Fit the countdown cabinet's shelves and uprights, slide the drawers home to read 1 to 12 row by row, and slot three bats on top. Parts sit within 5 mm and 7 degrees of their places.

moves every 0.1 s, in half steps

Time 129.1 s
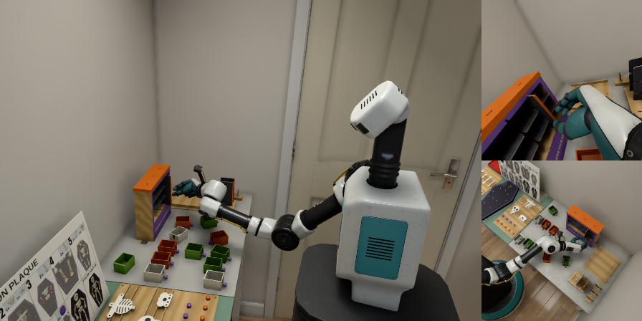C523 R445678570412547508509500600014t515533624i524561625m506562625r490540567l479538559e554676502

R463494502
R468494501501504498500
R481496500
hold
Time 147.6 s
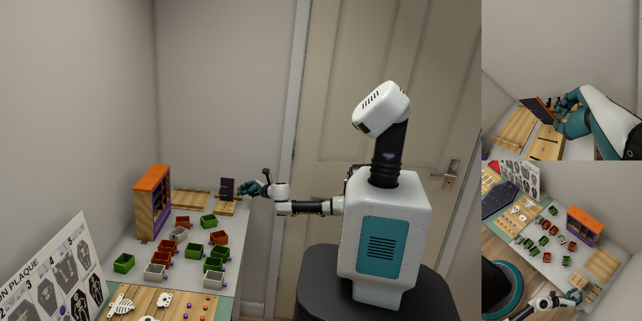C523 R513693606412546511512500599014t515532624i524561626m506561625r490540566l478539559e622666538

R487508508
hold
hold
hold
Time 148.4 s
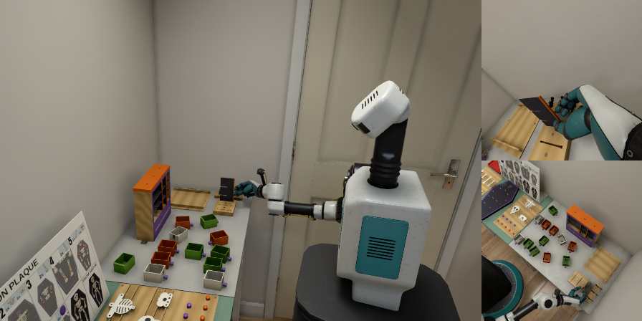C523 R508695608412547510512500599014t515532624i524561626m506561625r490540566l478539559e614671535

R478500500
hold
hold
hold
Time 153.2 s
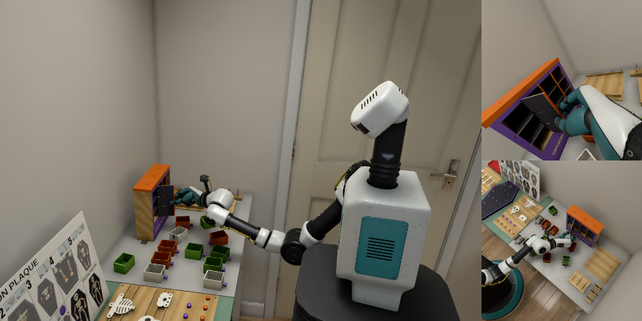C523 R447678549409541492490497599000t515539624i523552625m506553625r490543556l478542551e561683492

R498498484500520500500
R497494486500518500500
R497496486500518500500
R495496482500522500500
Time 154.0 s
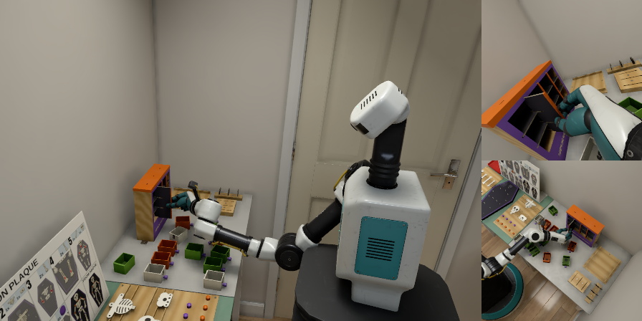C523 R445678545410541517517496598000t515539624i524552625m506552625r490543556l478542551e555680483

R499494497
R501496498
hold
Rt502511496m499495498
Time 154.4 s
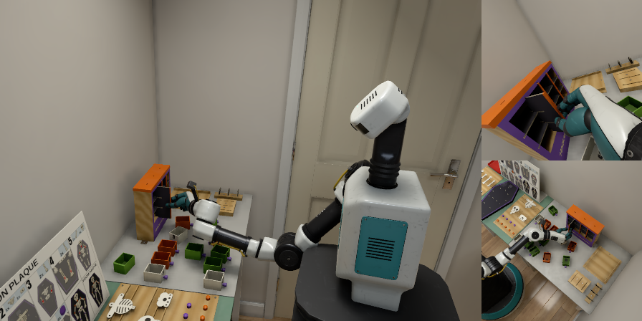C523 R444678545411541518518496598000t515539624i524552625m506552625r490543556l478542551e554680483

R492496497
R477496499501502503500
R464496500
R457496503
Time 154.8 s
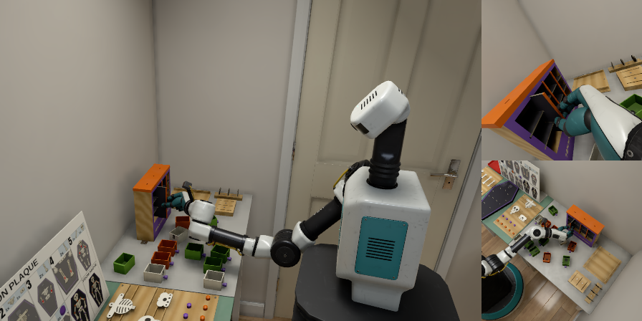C523 R439678545410540519519496598000t515539624i524552625m506553625r490543556l478542551e551678484

R462496503
R470496502
R478496500
R481494500500500500500
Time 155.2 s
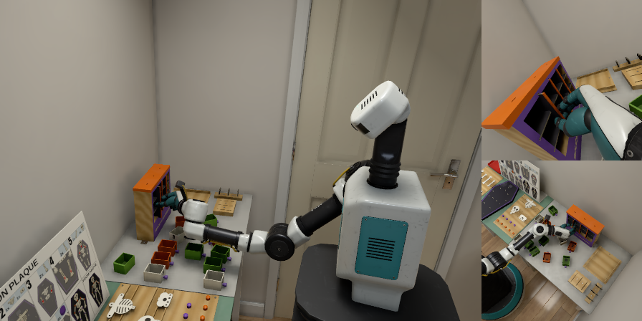C523 R434678546411540520520496598000t515538624i523552625m506551624r490543556l478542551e546673486

R481494500m500497499
R482496498
hold
hold
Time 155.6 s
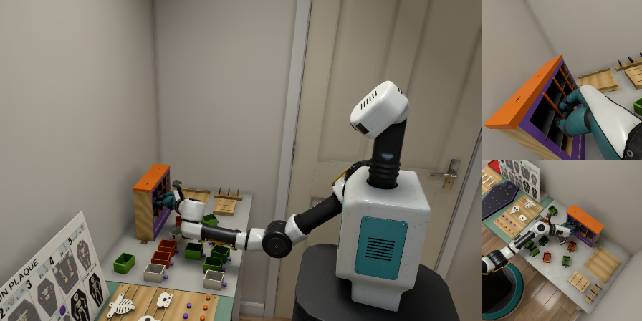C523 R432678546410540519520496598000t515539624i523552625m506552625r490543556l478542551e544671486

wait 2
Rt501509497i499496498m500497499
Rt500503499i500498499m500499499
Rt500499500i500501500m500501500
Rt500497500i500503500m500503500
Rt500495500i500505500m500505500
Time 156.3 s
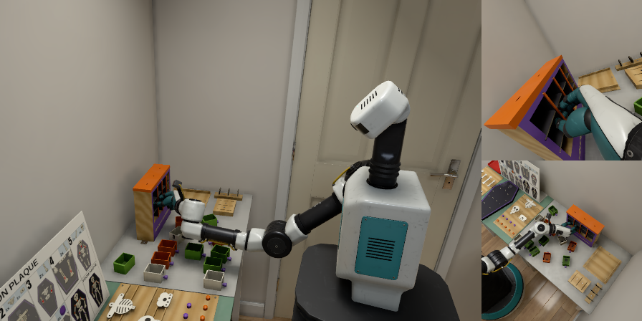C523 R432678546410540519519497598002t514537624i524554625m506554625r490543556l478542551e544671487

Rt501493500i500509500m500509500r500498504l500498504
Rt501496500i500507500m500509500l500499503
Rm500507501r500498507l501498506
R507496497t500501501m500501501
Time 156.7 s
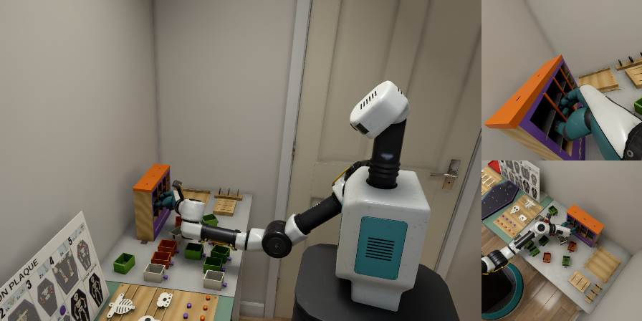C523 R432678546410540519519497598016t515532624i524562625m506564625r490541561l478540556e544671486

R522496495l500500503
R545498494i500499500m500498500r500500502l500500502
R570502496499500494500r500500502l500500502
R585508506497500486500
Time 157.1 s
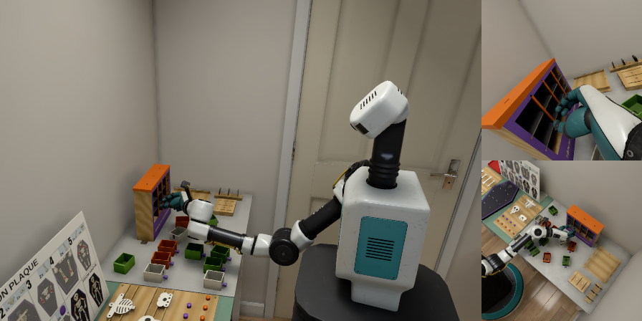C523 R441679546411542519519497598014t515533625i524561625m506562625r490541565l478539559e550677484

R589514521497498476500r500500502
R586522533495494471500r500499501
R580526539495486468500
R576526538495480468500
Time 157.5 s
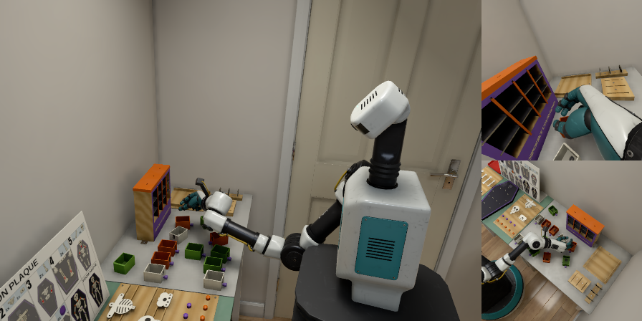C523 R458685553420559512512497599014t515533625i524561625m506562625r490540566l478539559e560683487

R569524536497476469500
R566522534497472472500
R561520531499470476500
R558518529501468477500
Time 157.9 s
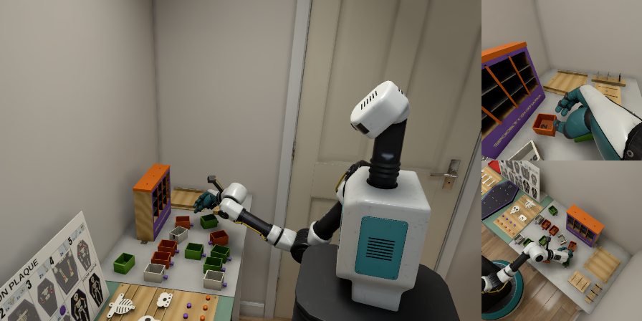C523 R471690559431572497493497600014t515533625i524561625m506562625r490540566l478539559e571686499

R554516526502466479500
R550514526502464479500
R547516524502464482500
R545514523502464482500
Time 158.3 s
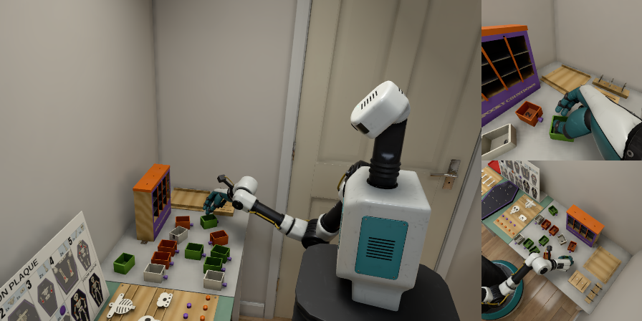C523 R481695564444581483468498595014t515533625i524561625m506562625r490540566l478539559e583685513

R538510518502468487500
R531506515502474489500
R517502507502486494500
hold
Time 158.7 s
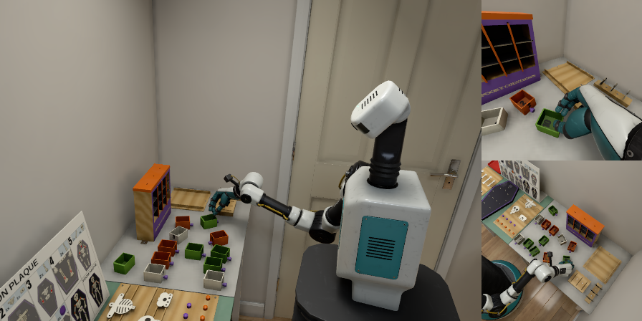C523 R486697567452585476455500589014t515533625i524561625m506562625r490540566l478539559e590681522

hold
hold
hold
Rt500498500i500503501m500499500
Rt500489502i500514503m500492494
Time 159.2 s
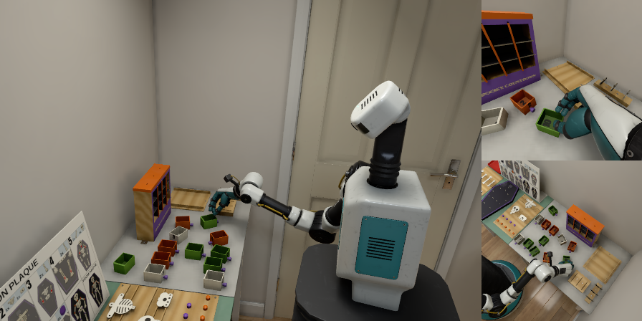C523 R486697566452585476455500589015t515532625i524562626m506561625r490540566l478539559e590681522

R501496498t500474502i497529503m499482476
Rt500463499i493537499m500482460
Rt500466497i494531496m500490461
Rt500478496i494517495m501500474
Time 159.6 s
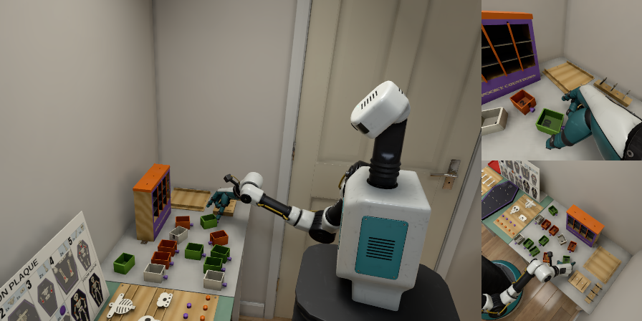C523 R486697567452585476455500589063t515494625i518602625m506542583r490540566l478539559e590681522

Rm501501488
hold
Rm500500498
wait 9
R501496498500498500500t500510501i500495500
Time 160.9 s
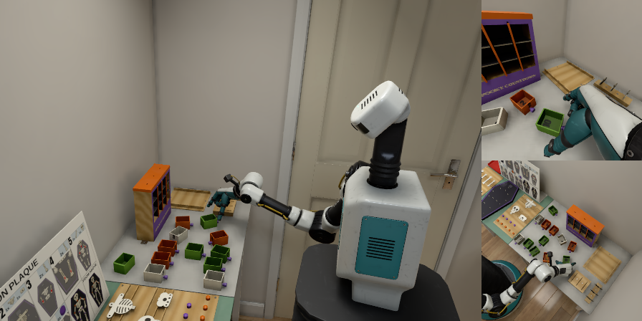C523 R486697567452585476455500589069t515488623i515601625m506543574r490540566l478539559e590681522

Rt500517501i500489500
hold
Rt500513500
Ri500492499
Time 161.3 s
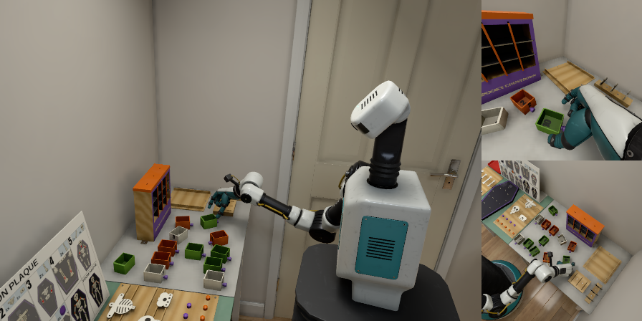C523 R486697567453585476454500589045t515507624i515590625m506543574r490540566l478539559e590681523

Rt500508500i500489500
Rt500506500i500494500
Rt500501500
Rt500504500i500496500m500500499
R502504497t500501500i500497500
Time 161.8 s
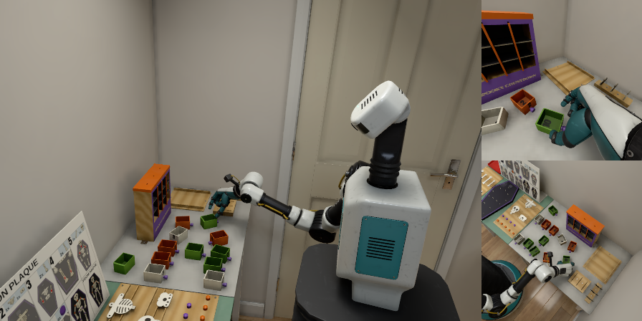C523 R486697567453585476454500589035t515512624i515582625m506543574r490540566l478539559e590681523

R502520497t500507500i500491500m500500498r500501499l500500499
R501532496t500502500i500497500m500500501r500501500l501500500
R501536496t500499500i500501500m500500501
R502526497t500497500i500504500r500500501l500500501
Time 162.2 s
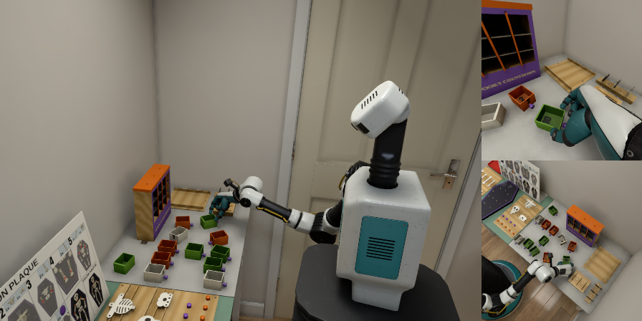C523 R486702566453585476454500589029t515516624i515576625m506543574r490541566l479539559e591682521

Rt500498500
hold
hold
Rt500506500i500495500
hold
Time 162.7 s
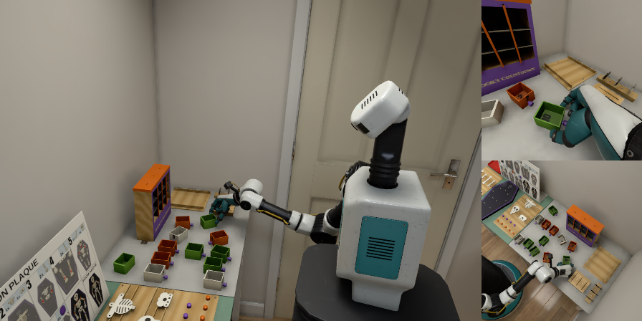C523 R487704566453585476454500589031t515515624i515578625m506543574r490541566l478539560e591683520

Ri500495500
Rt500499500i500499500
Rt500505499i500494499m500500499r500500499l501500499
Rt501511498i501488498m500500497r500500497l501500497
Rt501516497i501484497
Rm500500497r500500497
